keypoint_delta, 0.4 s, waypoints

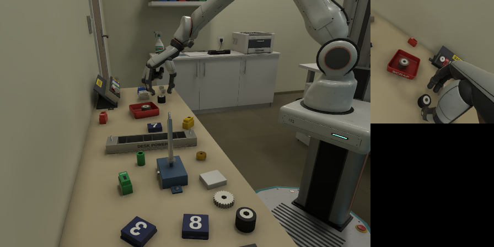R -112 308 1081, 0 100 0, -99 0 -17, 52, tips 21 30 177, 34 103 178, 9 103 178, -14 57 93, -30 55 84. Camera 366, 0 40 92, 100 1 0

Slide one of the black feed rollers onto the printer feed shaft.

R502521500489501498513501502t500506500i500492499m500494500r500500500l500500500
